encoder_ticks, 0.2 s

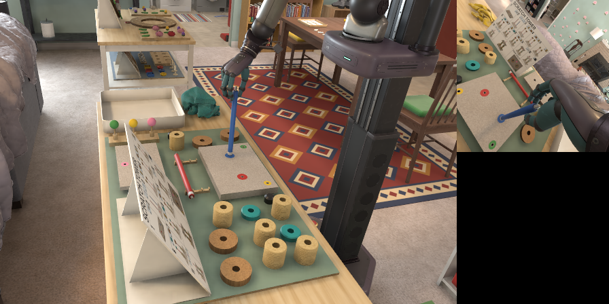R joints -14 58 -41 123 -58 -56 38, 455 -66 281, 0 -1 -100, 92 39 -1, 27, tips 14 26 124, 24 67 125, 7 68 125, -10 40 66, -21 40 59. Torso joints 938. Base. Camera 881 1063 773, -30 -80 -51, -95 31 8
1884,2704,1586,3446,1389,1405,2479,27,14,26,124,24,67,125,7,68,125,-10,40,66,-21,40,59,938,0,0,2048

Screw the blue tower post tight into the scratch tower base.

1942,2755,1553,3302,1080,1233,2350,27,15,25,124,24,68,125,7,68,125,-10,41,66,-22,40,59,937,0,0,2048
